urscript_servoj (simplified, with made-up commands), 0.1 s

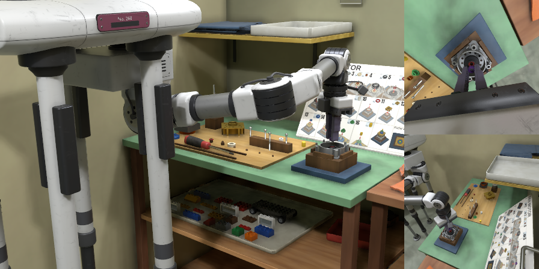R joints 85 99 -82 93 -80 98 -142, 663 -327 889, -1 0 -100, -48 -88 0, 14. Torso joints 520. Base. Camera -696 -983 1309, 73 62 -27, 64 -77 -2
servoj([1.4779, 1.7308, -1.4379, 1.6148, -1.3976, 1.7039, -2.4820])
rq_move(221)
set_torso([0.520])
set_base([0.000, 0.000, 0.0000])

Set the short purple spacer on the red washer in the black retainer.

servoj([1.4772, 1.7269, -1.4420, 1.6158, -1.4017, 1.6999, -2.4815])
rq_move(255)
set_base([0.000, 0.000, -0.0002])
